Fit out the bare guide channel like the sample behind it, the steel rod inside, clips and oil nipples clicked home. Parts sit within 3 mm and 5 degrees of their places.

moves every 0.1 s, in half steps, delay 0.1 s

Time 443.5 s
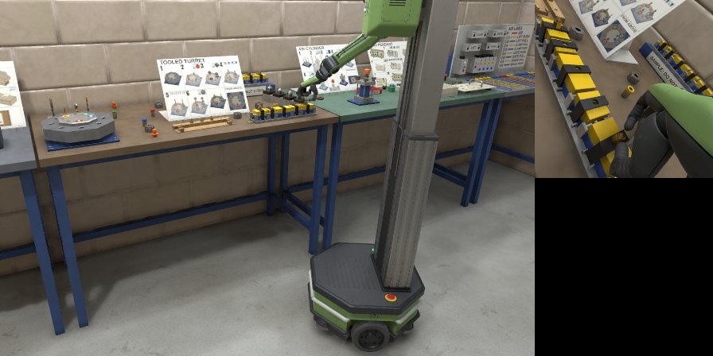C525 R552638789497600506408495539010t518529606i518565608m506543574r490540566e632542780

R514494499500464500500
R509500498
R503506498500504500500
R502512496500516500500
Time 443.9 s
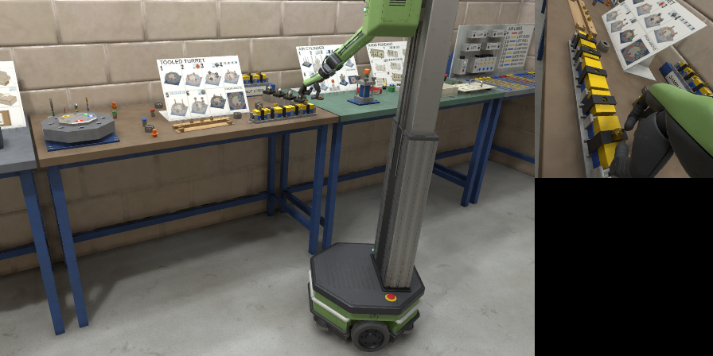C525 R554637788496600505402495520010t518529606i518565608m506543574r490540566e631537783

R500514497500520500500
R500520497500520500500
R503524498500518500500i499501503
R507526499500514497500i499502505
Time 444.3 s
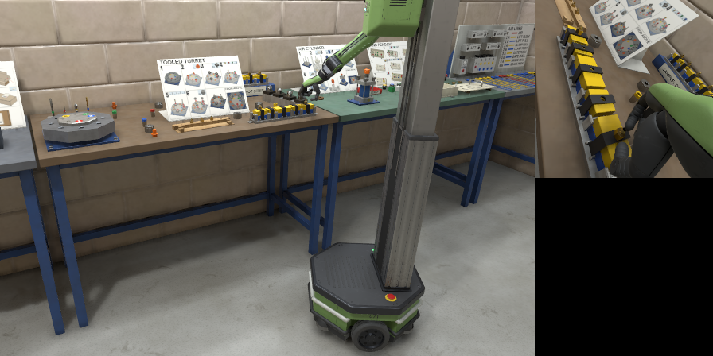C525 R553638788496600505405495532009t518529606i518563604m506543574r490540566e633543779

R510526500500510497500
R512526503500508497500
R514526502i498504509
Ri498506510
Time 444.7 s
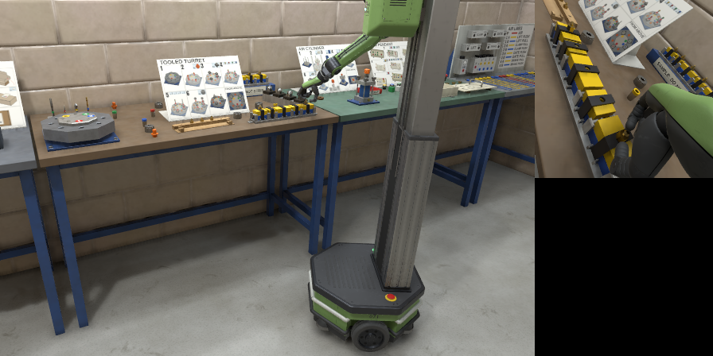C525 R552640787496600505408494538008t518530606i519561600m506543574r490540566e633546777

Ri498507512
Ri497508512
hold
R511518501i497508512
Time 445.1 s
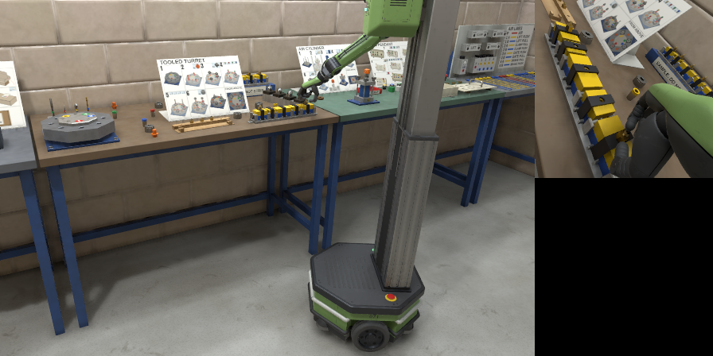C525 R552640787495600505408494539008t518530606i519561601m506543574r490540566e633547777

R501508504500502497500
R497496505499502498500t499496500i496516513
R498484504498500497500i496519511
R501470504498500494500i498512504
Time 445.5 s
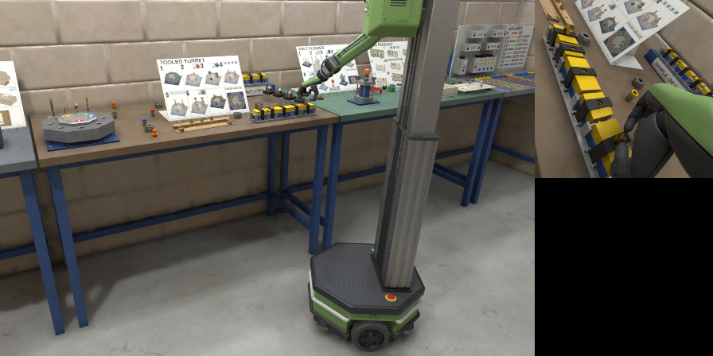C525 R551638788496600505408494539014t517527606i516570612m506543574r490540566e633545778

R500454500499500493500i501497495
R502454496501502492500i502493495
R502464496499502493500i501495496
R502478499
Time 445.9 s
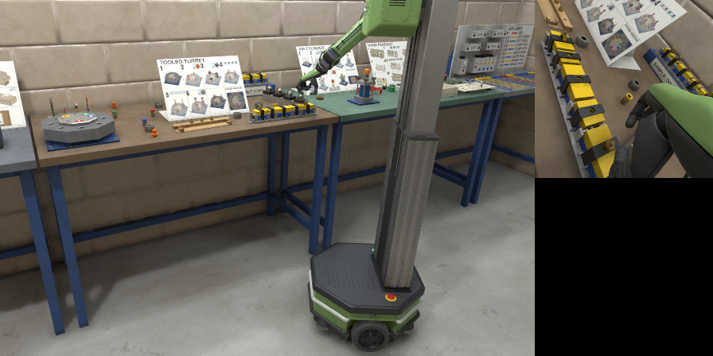C525 R551630788501600504408499540016t517525606i517570609m506543574r490540566e627533786

R500492500500500497500e487482510
hold
hold
hold
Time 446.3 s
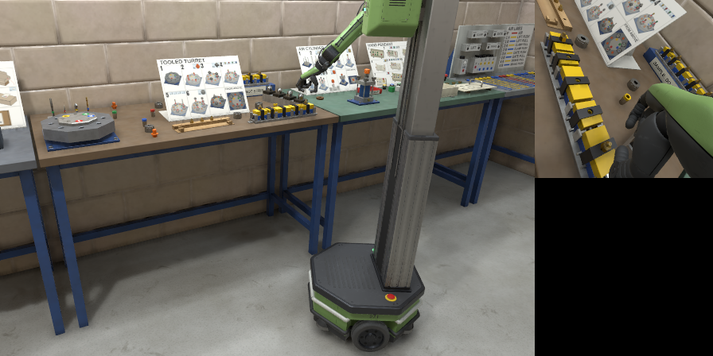C525 R551628788503600504408501540016t517525606i517569608m506543574r490540566e624528789

B503500503
B512500513
B525501526
R489502498 B538501534
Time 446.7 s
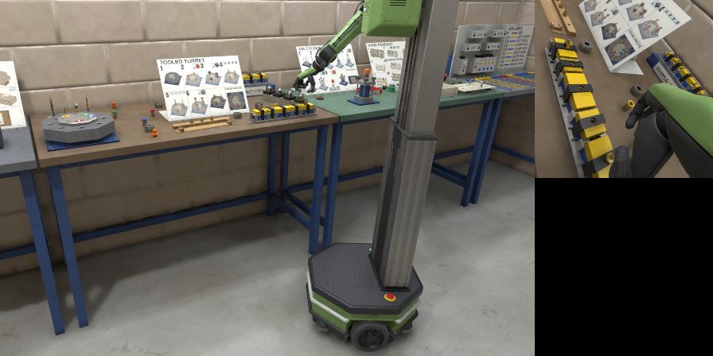C525 R544628785502600504407500536016t517525606i517569608m506543574r490540566e619528789

B549501541
B557501551
B561502559
R501498497 B562502562
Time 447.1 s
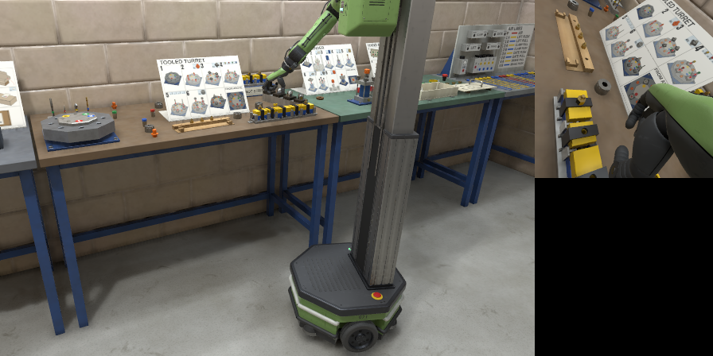C525 R504628771502600504402501522016t517525606i517569608m506543574r490540566e581528787

B560502562
B555502558
B547501551
B537501539
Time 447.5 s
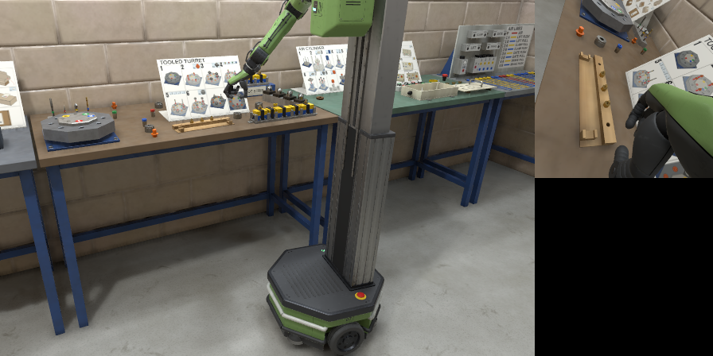C525 R460628746501600505400501503016t517525606i517569608m506543574r490540566e533528776

B525500527
B513500514
R507500504
hold
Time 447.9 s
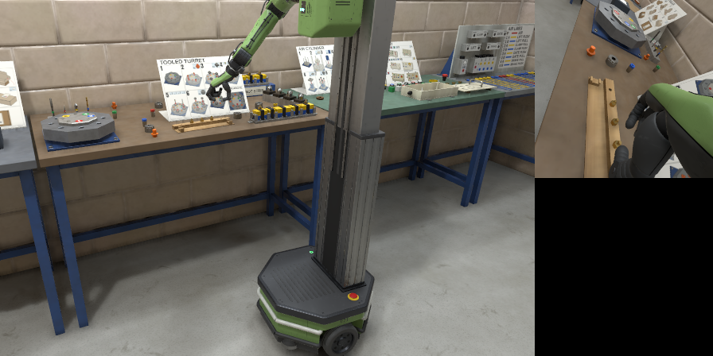C525 R446628736501600505400501497016t517525606i517569608m506543574r490540566e512527768

hold
hold
hold
hold
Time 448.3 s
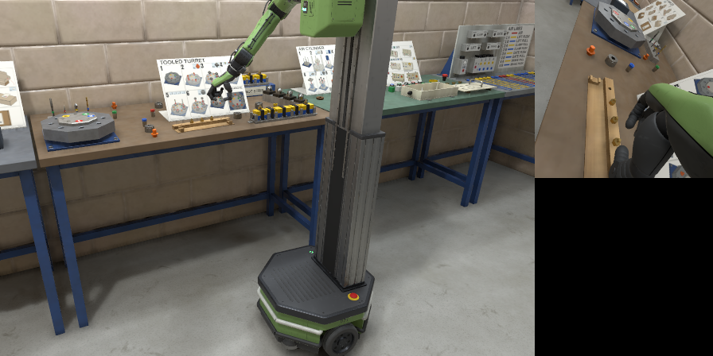C525 R447628736501600505400501497016t517525606i517569608m506543574r490540566e512528768

hold
hold
R483494498501504506500
R457490493501512514500
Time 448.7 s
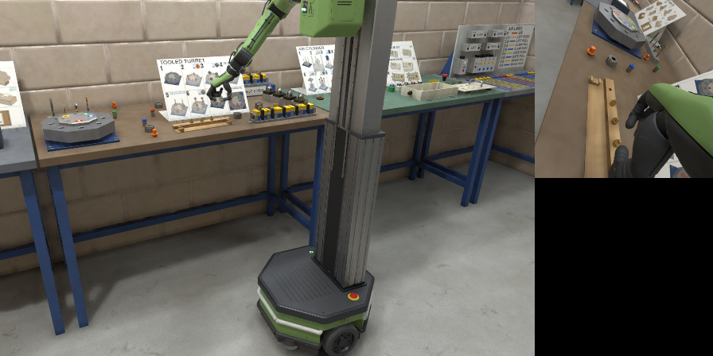C525 R447628736500600505400500497016t517525606i517569608m506543574r490540566e512528768

R430492491501524520500
R412500491499534523500
R403510489498540519500
R400520486498544511500
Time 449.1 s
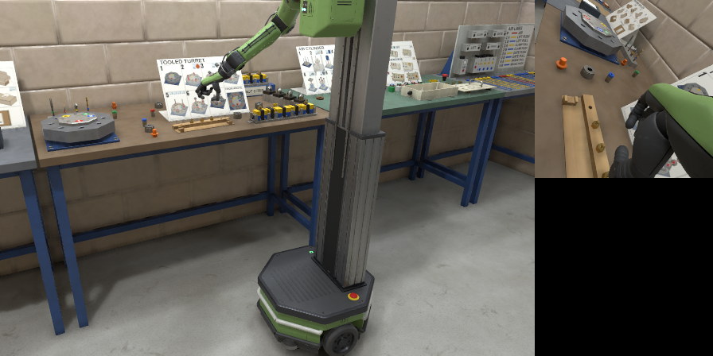C525 R431627735487599506402486517016t517525606i517569608m506543574r490540566e517543763

R411536486496542501500
R427548486494538491500
R459548491495528489500
R487540497496518491500
